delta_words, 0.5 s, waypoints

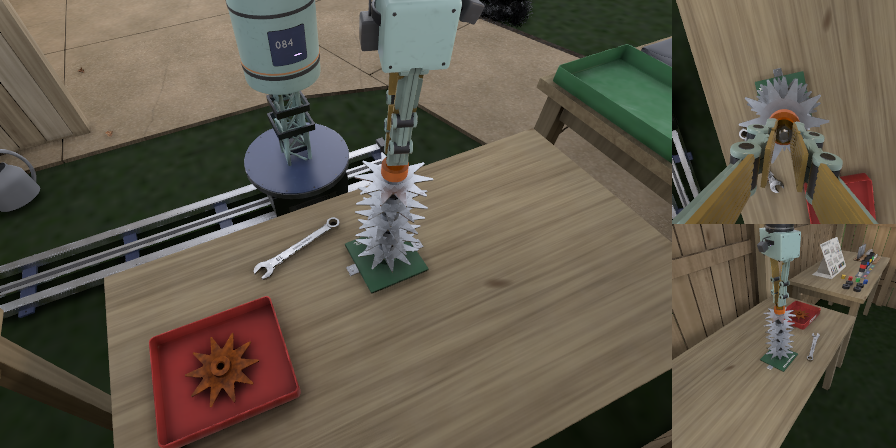R 80 417 483, -1 100 0, 5 0 -100, 18. Camera 741, -3 79 62, 100 4 0

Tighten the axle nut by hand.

R right 1 cw 43 close 6
